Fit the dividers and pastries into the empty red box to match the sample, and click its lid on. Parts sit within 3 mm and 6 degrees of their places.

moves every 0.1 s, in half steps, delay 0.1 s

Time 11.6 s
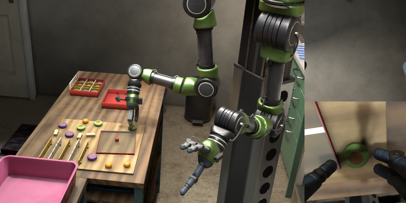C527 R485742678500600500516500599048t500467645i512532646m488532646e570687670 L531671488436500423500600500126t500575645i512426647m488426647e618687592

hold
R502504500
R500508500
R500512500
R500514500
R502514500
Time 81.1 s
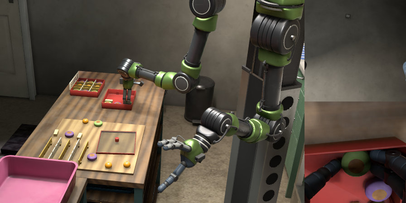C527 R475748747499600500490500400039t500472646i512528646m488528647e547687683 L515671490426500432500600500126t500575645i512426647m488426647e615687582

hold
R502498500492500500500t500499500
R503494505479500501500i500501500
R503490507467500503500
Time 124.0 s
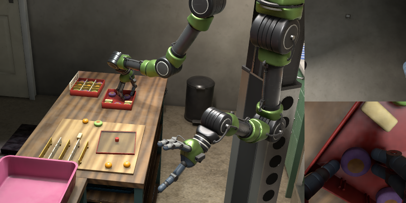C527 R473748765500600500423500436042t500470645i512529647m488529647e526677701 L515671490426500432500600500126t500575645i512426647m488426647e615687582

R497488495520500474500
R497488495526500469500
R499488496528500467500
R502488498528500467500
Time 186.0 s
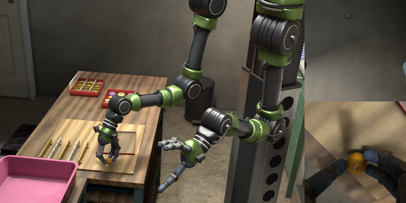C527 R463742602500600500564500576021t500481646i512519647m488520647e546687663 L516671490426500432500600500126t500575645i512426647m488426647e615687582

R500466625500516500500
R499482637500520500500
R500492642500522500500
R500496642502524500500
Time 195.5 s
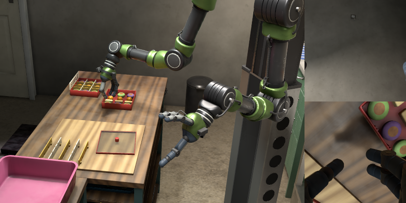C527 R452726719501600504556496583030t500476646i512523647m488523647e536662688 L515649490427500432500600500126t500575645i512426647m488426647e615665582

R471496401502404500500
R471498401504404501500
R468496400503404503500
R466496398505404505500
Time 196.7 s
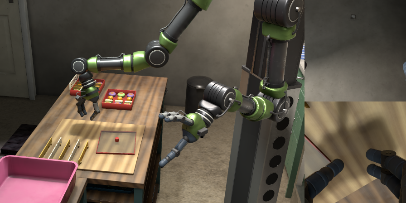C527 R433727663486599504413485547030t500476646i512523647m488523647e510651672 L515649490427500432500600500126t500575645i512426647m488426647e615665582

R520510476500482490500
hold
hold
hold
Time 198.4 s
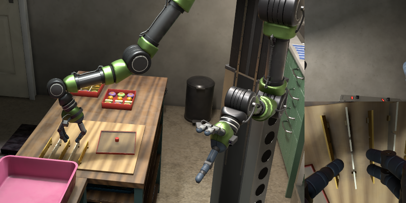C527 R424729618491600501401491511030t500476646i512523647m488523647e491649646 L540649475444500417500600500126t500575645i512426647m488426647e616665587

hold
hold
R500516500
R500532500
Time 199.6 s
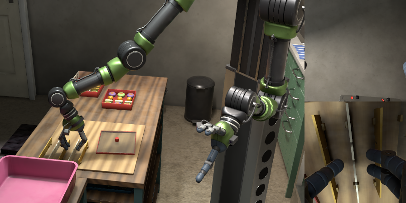C527 R424740618491600501401491511030t500476646i512523647m488523647e485644644 L540649475444500417500600500126t500575645i512426647m488426647e616665587

Rt500506500i500495500m500495500
Ri500494500
Rt500506500i500494500m500494500
Rt500504498i500497499m500497499
Rt500513495i500491497m500491497
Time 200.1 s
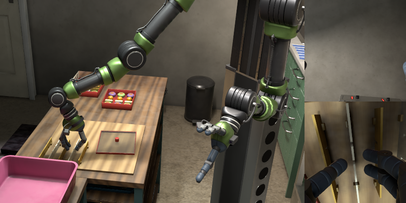C527 R424740618491600501401491511020t500481646i512518647m488518647e485644644 L540649475444500417500600500126t500575645i512426647m488426647e616665587

Rt500505499i500496499m500497499
Rt500509497i500493498m500493498
R504504501t500494502i500503501m500502501
R504508501t500494502
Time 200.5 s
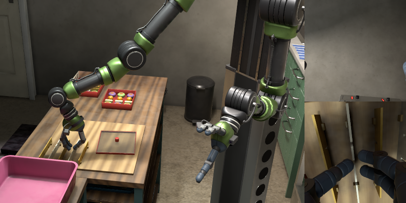C527 R424740618491600501401491511005t500490643i512512645m488513645e485644644 L540649475444500417500600500126t500575645i512426647m488426647e616665587

R504512499
R502512498i500502501m500502501
R502510500
R502510500
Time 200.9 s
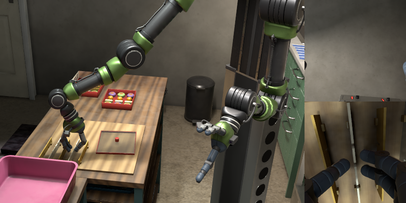C527 R424741618491600501401491511013t500484645i512515646m488514646e484643644 L540649475444500417500600500126t500575645i512426647m488426647e616665587

R502512500
R502510500
R502506500
hold
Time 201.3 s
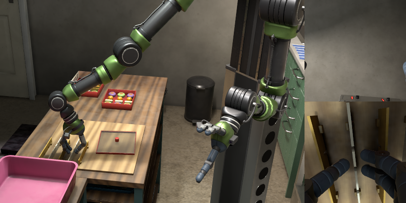C527 R424744618491600501401491511014t500484645i512515647m488515646e480640642 L540649475444500417500600500126t500575645i512426647m488426647e616665587

hold
hold
hold
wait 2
R505496503
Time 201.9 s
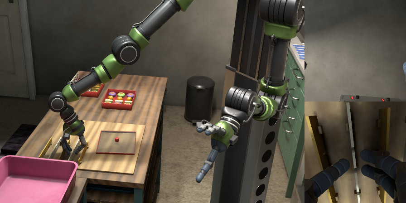C527 R424745618491600501401491511014t500484645i512515647m488515646e479638642 L540649475444500417500600500126t500575645i512426647m488426647e616665587

hold
hold
hold
hold
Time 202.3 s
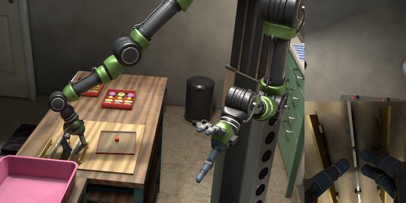C527 R424744618491600501401491511014t500484645i512515647m488515646e481640643 L540649475444500417500600500126t500575645i512426647m488426647e616665587

Rt500504500i500496500m500496500
Ri500495500
Rt500505500i500495500m500495500
Rt500505500i500495500m500495500
Rt500505500i500495500m500495500
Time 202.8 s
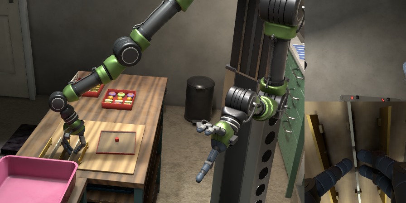C527 R424745618491600501401491511005t500488645i512511647m488511647e481640643 L540649475444500417500600500126t500575645i512426647m488426647e616665587

Rt500505500i500495500m500495500
R502494500t500501500i500499500m500499500
R502474500t500504498i500497498m500497498
R501448506500500502500t500508496i500494497m500494497
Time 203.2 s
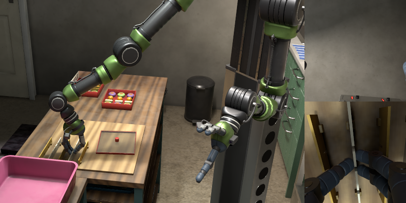C527 R424744618491600501401491511001t500491646i512508647m488508647e481640643 L540649475444500417500600500126t500575645i512426647m488426647e616665587

R499430531498502508500t500511494i500492496m500492496
R494426562499504514500t500510495
R488442598497504522500i500491497m500492497
R484464622499504524500
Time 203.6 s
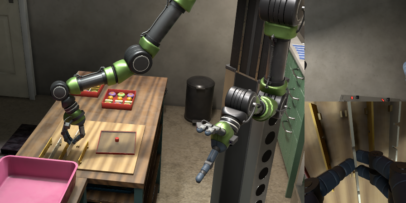C527 R423733624486599500402486512000t500492645i512508646m488508646e492650648 L540649475444500417500600500126t500575645i512426647m488426647e616665587

R489484635499502522500
R498494641502500517500
R508500642505498513500
R515502641508498510500
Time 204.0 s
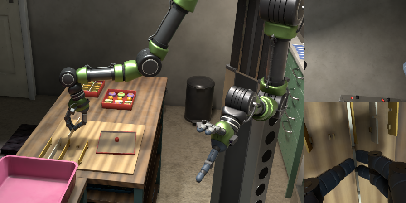C527 R421730647474597500404474513000t500492645i512507647m488508646e503657658 L540649475444499417500600500126t500575645i512426647m488426647e616665587

R519502640508498508500
R521500640509498504500
R525500639510496502500
R528498638510496500500
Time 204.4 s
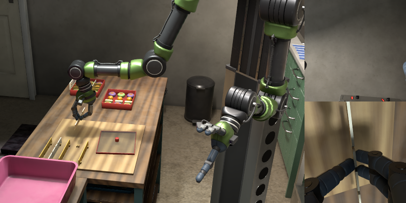C527 R424731671470595503405470510000t500492645i512507647m488508646e509660665 L540649475444499417500600500126t500575645i512426647m488426647e616665587

R532496637511496498500
R536494636511496498500
R539494634509496496500
R543494635508498494500
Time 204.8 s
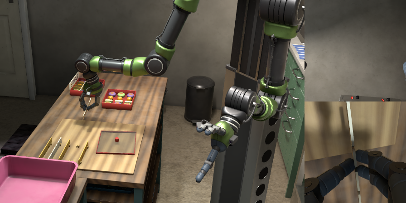C527 R430730695470595507405470506000t500492645i512507647m488508646e512661670 L540649475444500417500600500126t500575645i512426647m488426647e616665587

R545496634506498491500
R548496632507498489500
R552498631505500489500
R554498629503502488500
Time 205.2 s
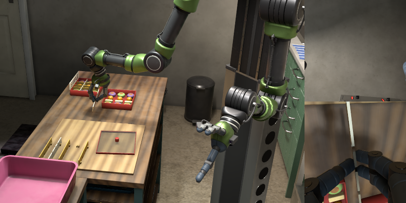C527 R438730717475596510403475504000t500492645i512507647m488508646e513660676 L540649475444499417500600500126t500575645i512426647m488426647e616665587

R563500625499504485500
R569502620496504481500
R569506612494506480500
R561510602493506484500
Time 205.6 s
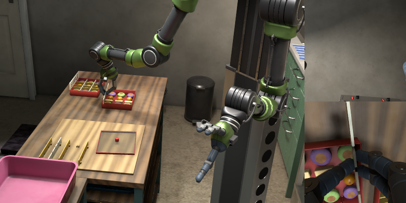C527 R448731739484598509401484506000t500492645i512507647m488508646e510658685 L540649475444499417500600500126t500575645i512426647m488426647e616665587

R547518583494504488500
R531520561
R519516535
R509506514500502498500 L504500499
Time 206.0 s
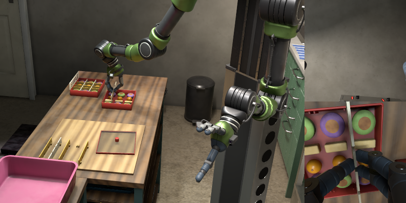C527 R455734752490599505401490508000t500492645i512507647m488508646e506653695 L540649475444499417500600500126t500575645i512426647m488426647e616665587

hold
R502498500
hold
hold
R504506499501502504500t500509496i500491495
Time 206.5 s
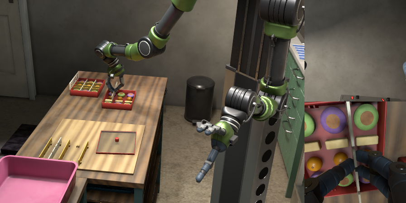C527 R456735754491599506401491509000t500492645i512507647m488508646e505652697 L540649475444500417500600500126t500575645i512426647m488426647e616665587

R504512499500502508500
R505516497500502508500
R502514498
R503512497
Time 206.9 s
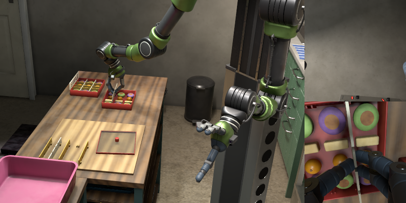C527 R457736754488599506401488510000t500492645i512507646m488508646e507653697 L540649475444500417500600500126t500575645i512426647m488426647e616665587

R501510496
R501508496
R502508498498500502500
R504506501496500501500
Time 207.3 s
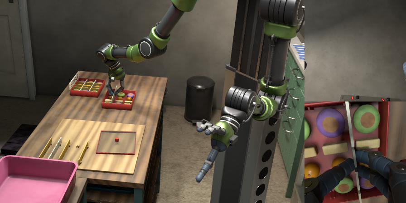C527 R456739753488599506401487510000t500492645i512507646m488508646e506652697 L540649475444499417500600500126t500575645i512426647m488426647e616665587

R503504503494500501500i500492497m500491496
R503504503492500500500
hold
R502500500496500501500
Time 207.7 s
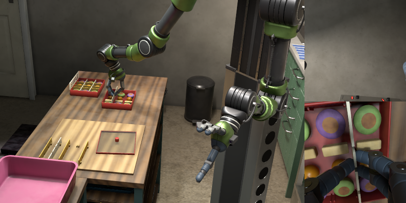C527 R457740753487599503401487510000t500492645i512507646m488508646e505651699 L540649475444500417500600500126t500575645i512426647m488426647e616665587

R502498500
hold
hold
hold
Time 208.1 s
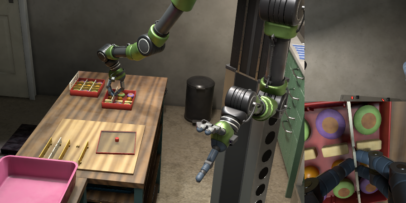C527 R457740753487599501401487511000t500492645i512507646m488508646e505650700 L540649475444500417500600500126t500575645i512426647m488426647e616665587

hold
R500500498
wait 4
R504500501500498500500
R504502501
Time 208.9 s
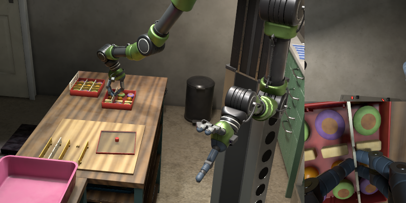C527 R456741753487599501401487511000t500492645i512507646m488508646e504650700 L540649475444500417500600500126t500575645i512426647m488426647e616665587

R502504500
R502506498
R502506498
R502504498
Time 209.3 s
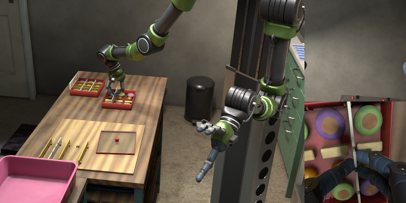C527 R456742753487599501401487510000t500492645i512507646m488508646e504650700 L540649475444499417500600500126t500575645i512426647m488426647e616665587

hold
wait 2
R502500500
R502504500
R502506500502500498500
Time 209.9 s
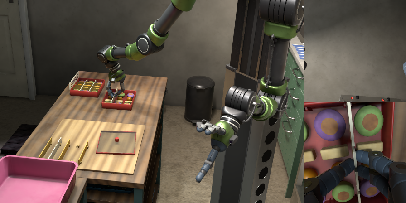C527 R456742753487599501401487510000t500492645i512507646m488508646e504649700 L540649475444500417500600500126t500575645i512426647m488426647e616665587

R502508498
R500506498
R502506498t500508497i500491496
R502504500
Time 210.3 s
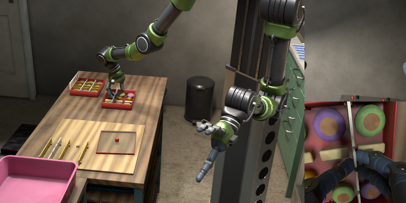C527 R456744753488599502401488510000t500492645i512507646m488508646e503649701 L540649475444499417500600500126t500575645i512426647m488426647e616665587

hold
hold
hold
Rt500507497i500493497m500494497
Rt500502499i500498499m500498499
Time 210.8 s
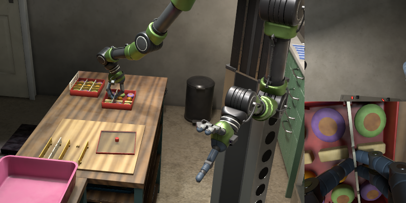C527 R456745753488599502401488510000t500492645i512507646m488507646e502648702 L540649475444499417500600500126t500575645i512426647m488426647e616665587

Rt500499500i500501500m500501500
Rt500498500i500502500m500502500
Rt500497500i500503500m500503500
Rt500496500i500504500m500504500
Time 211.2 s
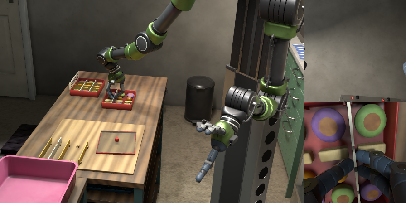C527 R456745753488599502401488510002t500490645i512509647m488509646e502648702 L540649475444500417500600500126t500575645i512426647m488426647e616665587

Rt500496500i500504500m500504500
Rt500497500
Ri500502500m500502500
hold
hold
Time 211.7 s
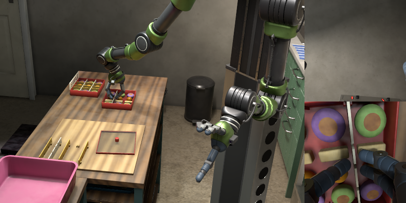C527 R456745753488599502401488510011t500485645i512514647m488514646e502648702 L540649475444500417500600500126t500575645i512426647m488426647e616665587

hold
R500476498500498500500t500499500i500501500m500501500
R498454489500494500500
R485446458500478500500t500499500i500501500
R471454420500460500500
R457468385500440500500
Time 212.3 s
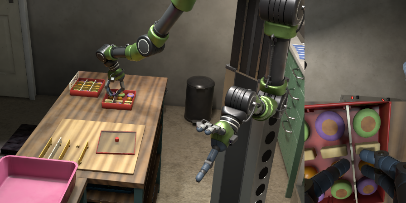C527 R455739751488599501401488506013t500484645i512514647m488514646e505651698 L540649475444499417500600500126t500575645i512426647m488426647e616665587

R449482367500426500500
R446490360500416500500
R447496363500410500500
R452498370500406500500
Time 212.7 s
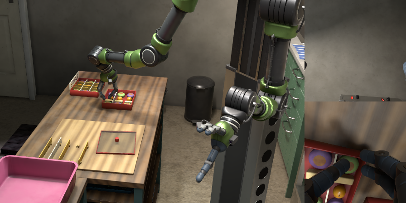C527 R447735731489599497406488467013t500484645i512515647m488515646e509658684 L540649475444500417500600500126t500575645i512426647m488426647e616665587

R455498377500404500500
R455498383500404500500
R455498385500406500500
R456498387500406500500
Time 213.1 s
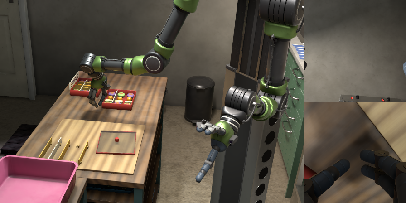C527 R438735709493599491439489422013t500484645i512515647m488515646e512660674 L540649475444500417500600500126t500575645i512426647m488426647e616665587

R456498387500406500500
R458498390500406502500
R458498390500406502500
R458498390500406502500
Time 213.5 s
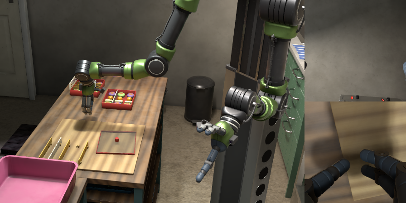C527 R430735690499599489490489401013t500484645i512515647m488515646e513661667 L540649475444500417500600500126t500575645i512426647m488426647e616665587

R456498387500406502500
R455498385500406502500
R453498382500406502500
R451498376500406502500
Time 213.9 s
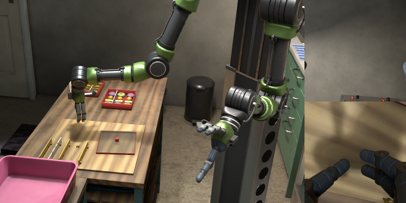C527 R422735671505599491544490411013t500484645i512515647m488515646e512661662 L540649475444500417500600500126t500575645i512426647m488426647e616665587

R450498371500406502500
R449500367500410502500
R449502367498416502500
R453506376498430502500
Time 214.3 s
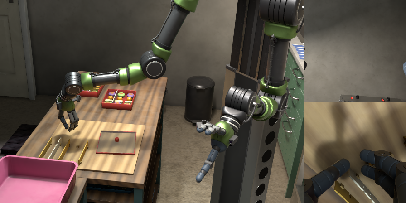C527 R413735649509599495585490448013t500484645i512515647m488515646e506659657 L540649475444500417500600500126t500575645i512426647m488426647e616665587

R459510392498444502500
R469516419498460502500
R480520444498472502500
R491516469498484502500
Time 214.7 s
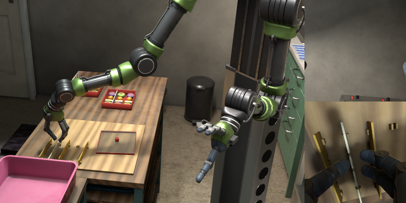C527 R405737630510599499598490482013t500484645i512515647m488515646e496653650 L540649475444500417500600500126t500575645i512426647m488426647e616665587

R497508487
hold
R500498500500500500500
hold
